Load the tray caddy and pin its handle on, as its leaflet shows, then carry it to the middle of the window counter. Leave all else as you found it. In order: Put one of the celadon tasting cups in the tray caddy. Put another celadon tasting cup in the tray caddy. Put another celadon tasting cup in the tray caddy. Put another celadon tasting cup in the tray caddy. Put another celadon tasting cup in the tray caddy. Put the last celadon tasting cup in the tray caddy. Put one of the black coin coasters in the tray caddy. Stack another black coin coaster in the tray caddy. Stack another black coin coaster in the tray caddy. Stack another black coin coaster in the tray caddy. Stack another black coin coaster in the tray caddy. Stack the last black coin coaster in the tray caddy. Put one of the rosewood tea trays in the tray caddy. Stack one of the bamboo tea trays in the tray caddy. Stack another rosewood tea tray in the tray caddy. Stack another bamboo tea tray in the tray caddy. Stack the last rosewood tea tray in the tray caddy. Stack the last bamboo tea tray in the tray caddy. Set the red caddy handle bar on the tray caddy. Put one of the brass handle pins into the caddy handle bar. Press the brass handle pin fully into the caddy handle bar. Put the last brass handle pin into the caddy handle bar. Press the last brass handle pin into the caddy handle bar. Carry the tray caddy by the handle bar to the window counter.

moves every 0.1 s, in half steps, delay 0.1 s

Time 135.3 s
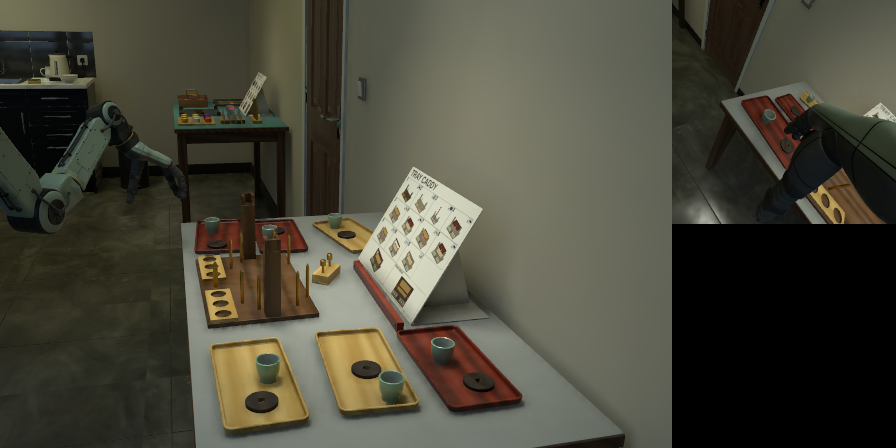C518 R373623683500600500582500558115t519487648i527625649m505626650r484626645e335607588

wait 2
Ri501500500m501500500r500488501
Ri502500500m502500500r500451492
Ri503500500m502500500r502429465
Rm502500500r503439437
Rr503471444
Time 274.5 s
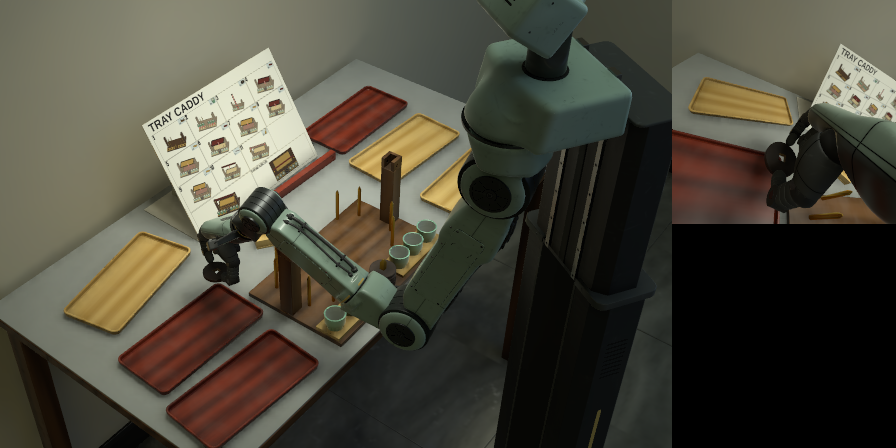C541 R442853632490599493444500583030t521523632i521590633m508554576r487552568e536838578

R579464575500494500500
R594474559500494500500
R606488537502494498500
R612500519502494498500
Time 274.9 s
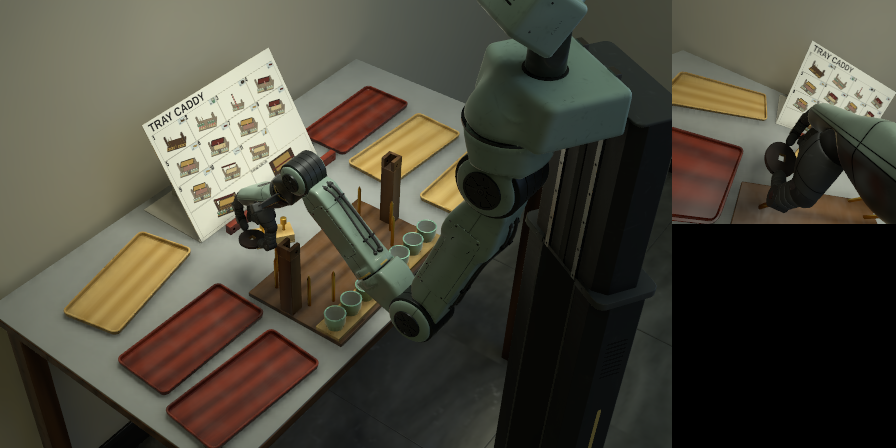C541 R463847645490599493440500580030t521523632i521590633m508554576r487552568e544839581

R616512503500496498500
R616518495500496498500t501505498
R616520491500494498500
R616520491498494498500
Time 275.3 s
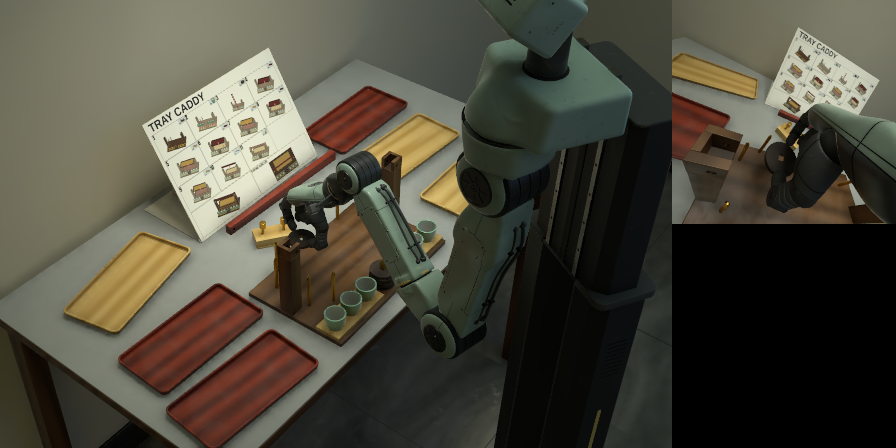C541 R489851645490599493436499577030t522523631i521590633m508554576r487552568e559843572

R612520491498494498500
R610520493500494498500
R604518493500496498500
R598518491498496498500
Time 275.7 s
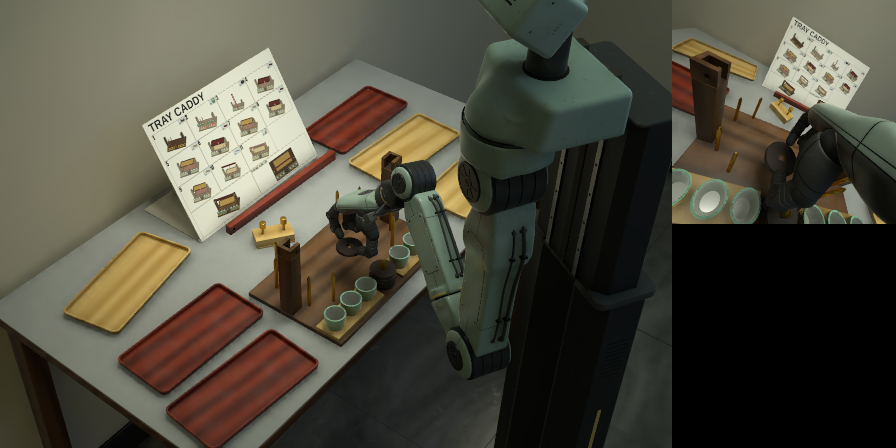C541 R514854643490599492433499574030t522523631i521590633m508554576r487552568e567844560

R576520495
R546524498500498498500
R522520498
hold
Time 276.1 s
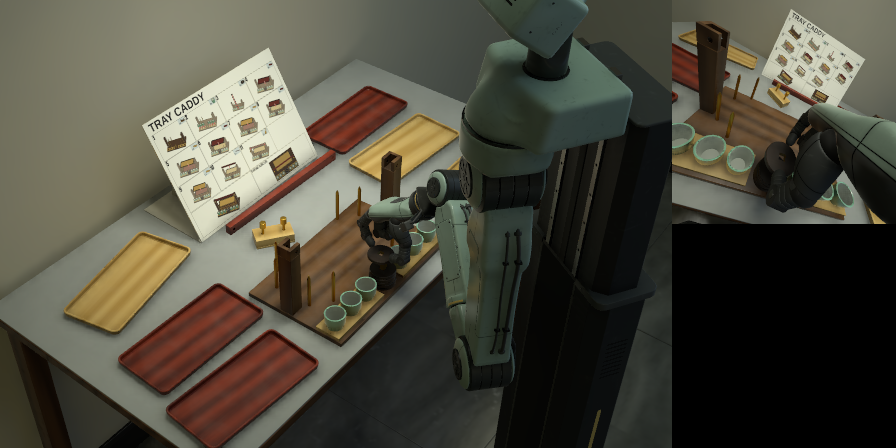C541 R526859642491599492431499573030t522523631i521590633m508554576r487552568e568843554

R500502500
hold
hold
R502504500502500496500
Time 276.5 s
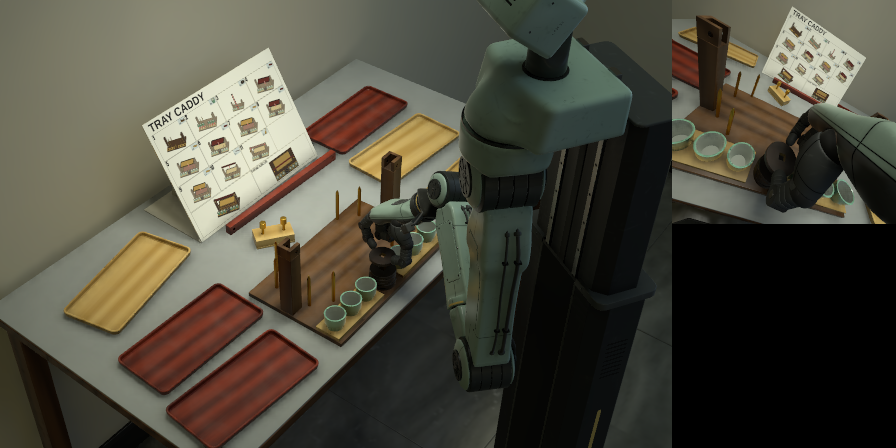C541 R526859642491599492431500573030t522523631i521590633m508554576r487552568e568843554

R504512500506500494500
R502520500506500496500
R500524500
R500526500
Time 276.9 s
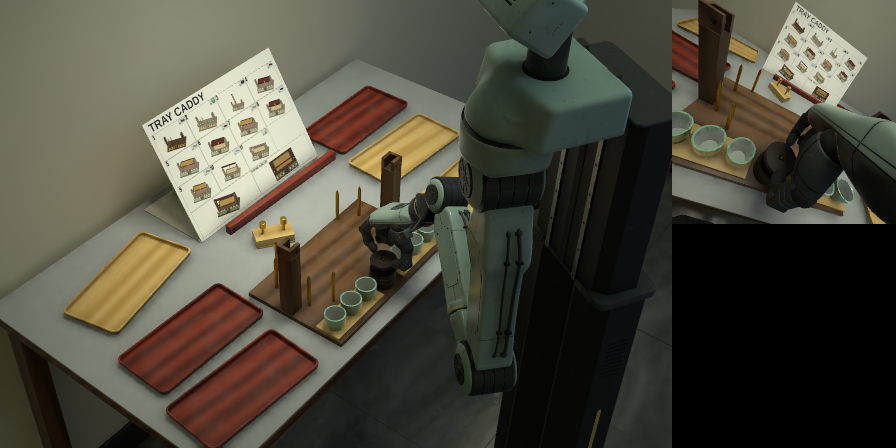C541 R526863643494600495431500573030t522523631i521590633m508554576r487552568e569843550

R500526500
R500518500
hold
hold
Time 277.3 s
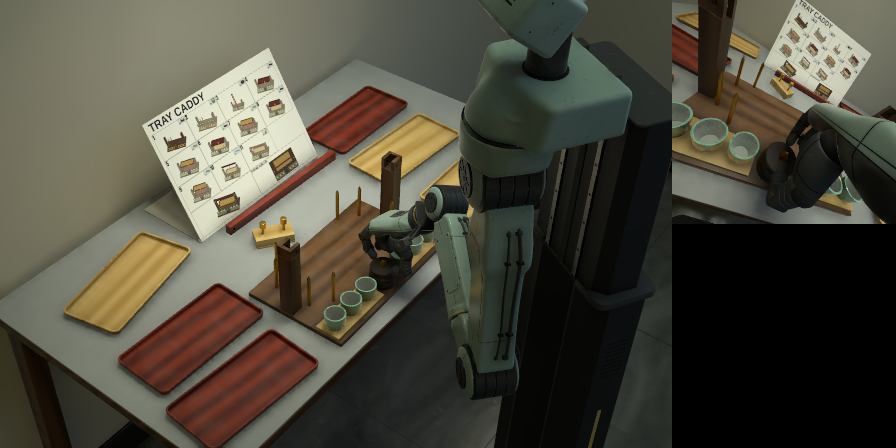C541 R526867643494600495431500573030t522523631i521590633m508554576r487552568e569843549

hold
R500498500t500503500i501497499
Rt500501500i500499500
Rt500499501i500500501
R500494500t499499502i499501502
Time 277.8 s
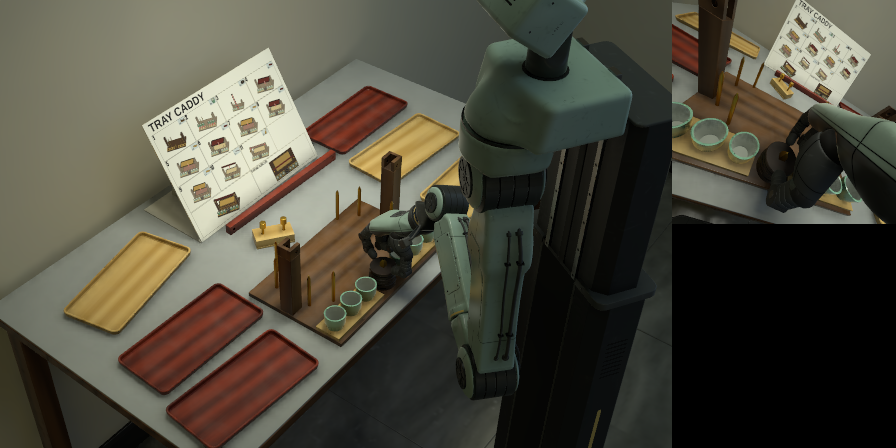C541 R526867642494600495431500573030t522523632i522590633m508554576r487552568e569843549

R500472500i499502503
R496448498t498498503i499503503m500499504r500499503
R480438494502498502500t498497503m500499507r500499506
R460438488504498504500m500500507r500499506
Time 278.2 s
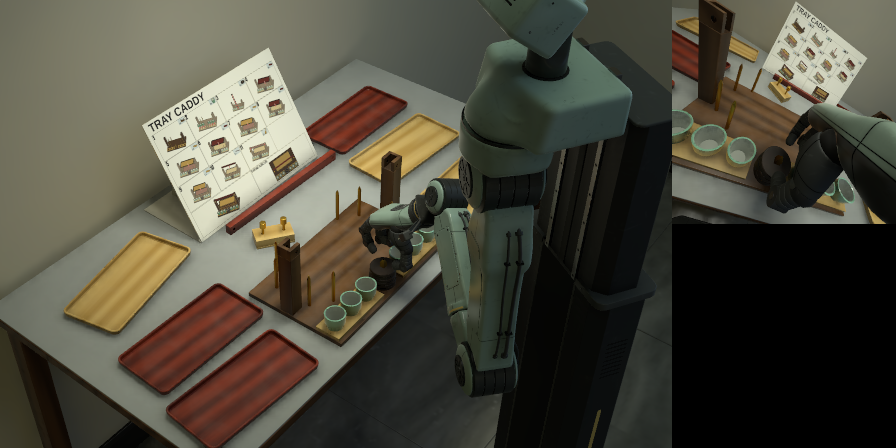C541 R525859642494600496432499573033t520521634i521593636m508553578r487551569e568843553

R436442478504498506500m500500507r500499507
R416444469504498506500t501499500m500500506r500499505
R408442467506498508500m500499506r500498505
R406442467506498510500
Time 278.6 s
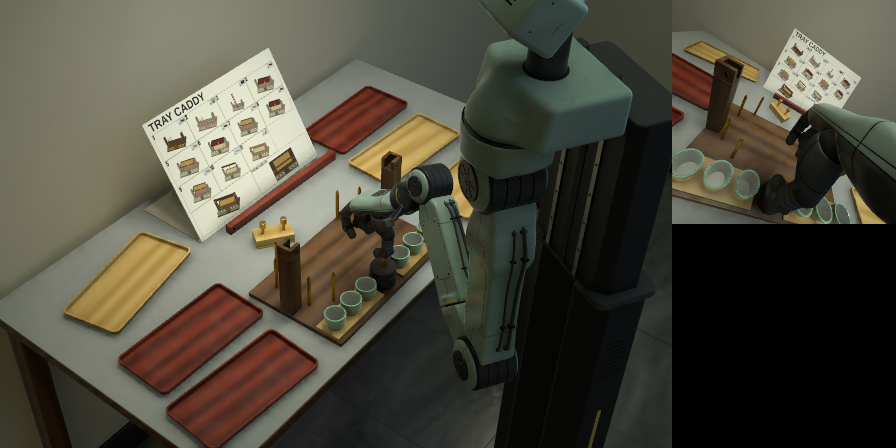C541 R510845637490600500431493572035t520519636i520593637m508553587r487550577e568844558

R406442467506498510500
R406442467506498510500
R404444467506498510500
R402442465506498510500
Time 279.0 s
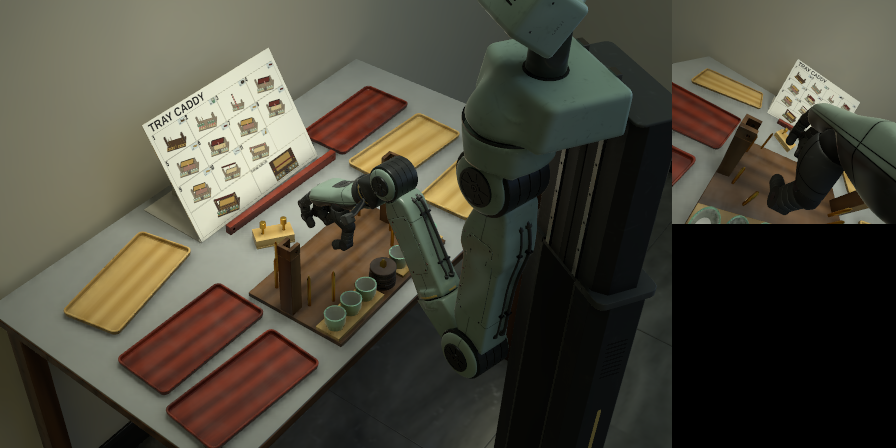C541 R488832630484599505431485571035t520518636i520593637m508552589r487548579e561843568

R406454455506498508500
R412472445504498506500
R424494435502496502500
R441522422500496498500
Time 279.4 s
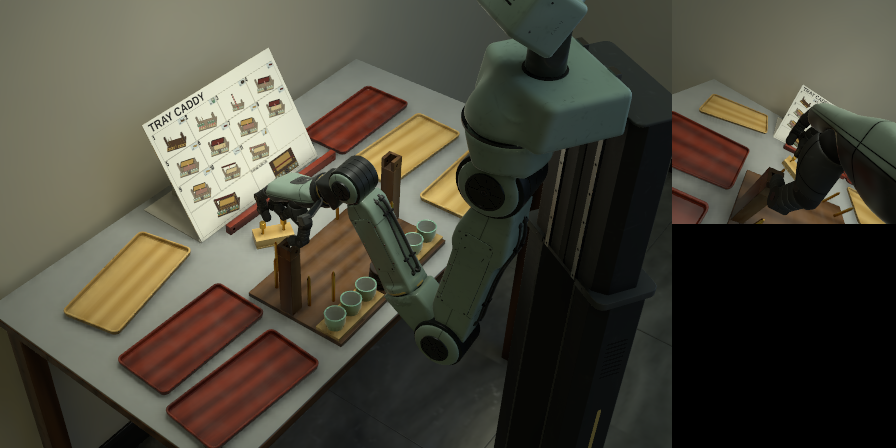C541 R468824619480598509431479569035t520518636i520593637m508552589r487548579e550842571

R457548412498498494500
R473566410496498492500
R483576412494498492500
R485580412494498490500
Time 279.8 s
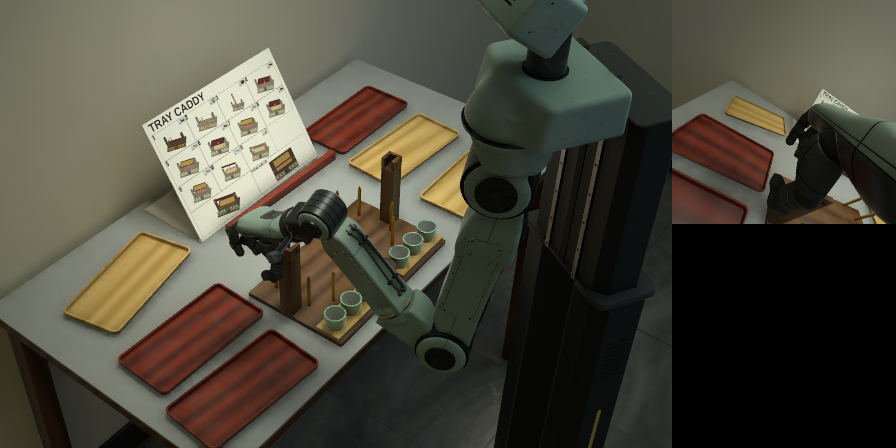C541 R459836600485599507429484568035t520518636i520593637m508552589r487548579e555843564

R487580412494498490500
R487580412494498490500
R487578414496498490500
R487572422496498490500
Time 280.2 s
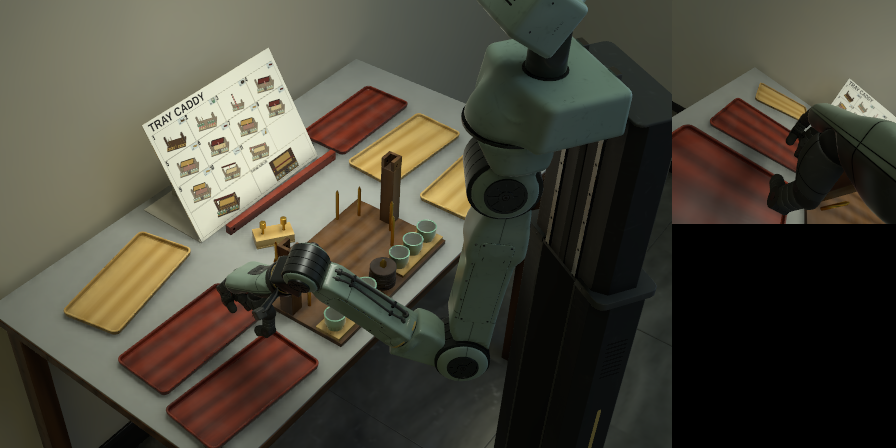C541 R456854580493600504427492568035t520518636i520593637m508552589r487548579e559843562

R490564438494498492500
R494550464
R498534484498498498500
R500516496
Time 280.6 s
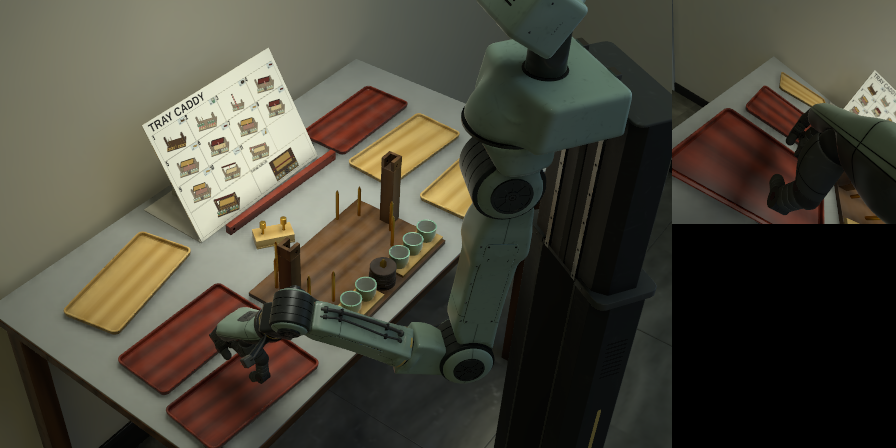C541 R455867568498600502426497567035t520518636i520593637m508552589r487548579e560844561

hold
hold
R500500500i500501500
Rt500496502i500507501m500501503r500500501
